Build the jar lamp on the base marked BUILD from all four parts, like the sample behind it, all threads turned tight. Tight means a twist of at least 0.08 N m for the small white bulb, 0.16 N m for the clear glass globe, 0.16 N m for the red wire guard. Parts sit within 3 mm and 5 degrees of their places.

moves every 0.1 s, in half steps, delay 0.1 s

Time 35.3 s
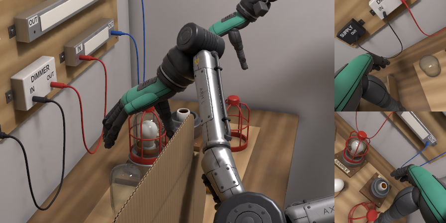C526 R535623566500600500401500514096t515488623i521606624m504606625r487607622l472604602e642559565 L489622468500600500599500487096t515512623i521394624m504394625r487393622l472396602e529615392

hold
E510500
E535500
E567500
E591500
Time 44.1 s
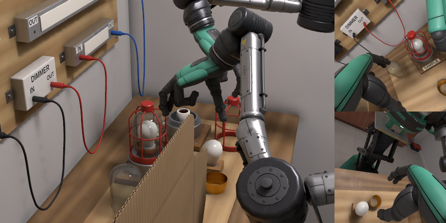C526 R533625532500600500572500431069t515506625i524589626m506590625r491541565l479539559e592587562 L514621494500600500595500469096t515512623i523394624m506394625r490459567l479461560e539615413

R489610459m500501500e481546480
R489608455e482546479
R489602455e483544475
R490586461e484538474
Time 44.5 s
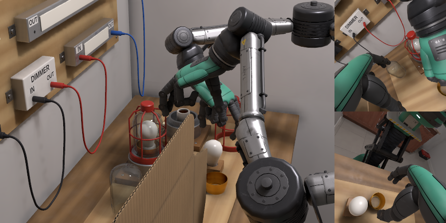C526 R531646524500600500579500439072t515503625i524590626m506590625r490541565l479539559e587596557 L514621495500600500595500469096t515512623i523394624m506394625r490459567l479461560e539615413

R492570471e489530479
R497552484
R499532494
R499514498
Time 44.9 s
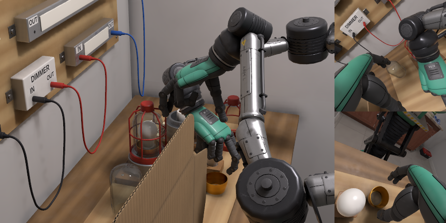C526 R529665517500600500579500439072t515503625i524590626m506590625r490541565l479539559e584603552 L514622494500600500595500469096t515512623i523394624m506394625r490459567l479461560e539615413

hold
hold
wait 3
R502498499
hold
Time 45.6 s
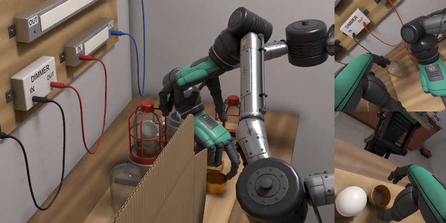C526 R529667516500600500579500439072t515503625i524590626m506590625r490541565l479539559e584604551 L514621494500600500595500469096t515512623i523394624m506394625r490459567l479461560e539615413

hold
hold
R501512502
R503526501t500501500i500498500m500497500
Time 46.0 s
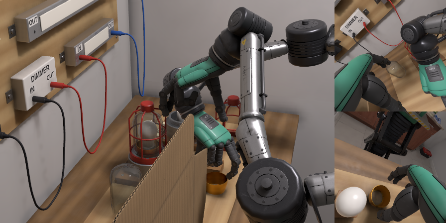C526 R529667516500600500579500439072t515503625i524590626m506590625r490541565l479539559e584604552 L514621494500600500595500469096t515512623i523394624m506394625r490459567l479461560e539615413

R503530501t500506500i500493500m500492500
R501526502t500510500i500489500m500488500
R502522499t500510500i500489500m500488500
R502514499t500509500i500496500m500495500
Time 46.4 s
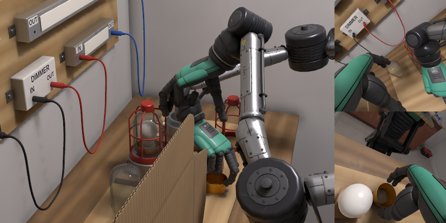C526 R529673517500600500579500439056t515510625i524581626m506581625r490541565l479539559e584607551 L514622494500600500595500469096t515512623i523394624m506394625r490459567l479461560e539615413

R500506500t500497500i500499500m500501500
Rt500503499i500498499m500498499
Rt500509499i499494499m500494499r500500497l500501498
Rt501515498i499493499m500492498l501500497
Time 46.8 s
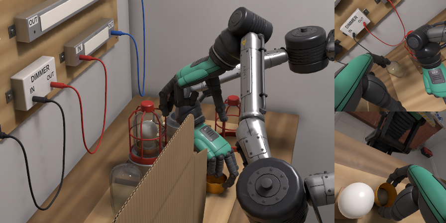C526 R529675516500600500579500439053t515511625i524579625m506579625r490541565l479539559e584607550 L514621494500600500595500469096t515512623i523394624m506394625r490459567l479461560e539615413

R500496500m500494499r500500497l501501497
R500484500t501515498i499492499m500492498r500500497l501501498
R501466502500502500500i499491499l501500498
R501446502500510500500r500500497l500500498e508472518
